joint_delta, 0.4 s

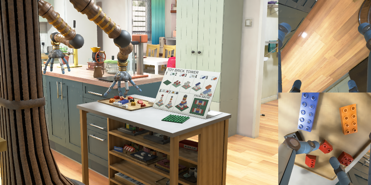R joints 9 52 -90 63 55 -74 -21, 675 58 48, 0 0 -100, 19 98 0, 41, tips 0 -31 179, 140 0 163, 0 30 179, -146 0 158. L joints -4 47 86 97 -48 -98 1, 454 676 187, 0 0 -100, 0 -100 0, 195, tips 0 110 179, 110 0 179, 0 -110 179, -110 0 179. Torso joints 567. Base. Camera -771 -1884 529, 62 76 -19, 77 -64 0

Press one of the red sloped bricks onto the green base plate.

R486489504467496521488501t500500500i506500494m500501500r500500500 B500500500
